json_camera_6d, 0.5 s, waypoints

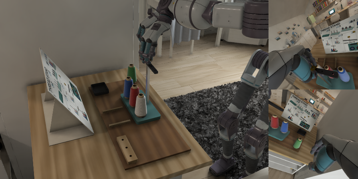R 84 -277 1542, 0 84 54, -98 12 -18, 31, tips 22 32 153, 33 84 155, 9 84 154. L 65 -137 1208, -8 90 44, 52 -34 79, 17, tips 22 -40 152, 33 -77 154, 9 -78 153. Camera 807, 0 -84 -54
{"right": {"position": [0.084, -0.277, 1.542], "rotation": [0.215, 0.526, -0.823, -0.977, 0.116, -0.181], "gripper": 0.031, "thumb": [0.022, 0.032, 0.153], "index": [0.033, 0.084, 0.155], "middle": [0.009, 0.084, 0.154]}, "left": {"position": [0.065, -0.137, 1.208], "rotation": [-0.852, -0.286, 0.440, 0.519, -0.337, 0.786], "gripper": 0.017, "thumb": [0.022, -0.040, 0.152], "index": [0.033, -0.077, 0.154], "middle": [0.009, -0.078, 0.153]}}

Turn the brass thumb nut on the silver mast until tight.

{"right": {"position": [0.084, -0.277, 1.541], "rotation": [0.216, 0.526, -0.823, -0.976, 0.116, -0.182], "gripper": 0.031, "thumb": [0.022, 0.032, 0.153], "index": [0.033, 0.084, 0.155], "middle": [0.009, 0.084, 0.154]}, "left": {"position": [0.066, -0.137, 1.208], "rotation": [-0.724, -0.377, 0.578, 0.683, -0.270, 0.679], "gripper": 0.001, "thumb": [0.024, -0.061, 0.146], "index": [0.032, -0.066, 0.151], "middle": [0.009, -0.067, 0.150]}}
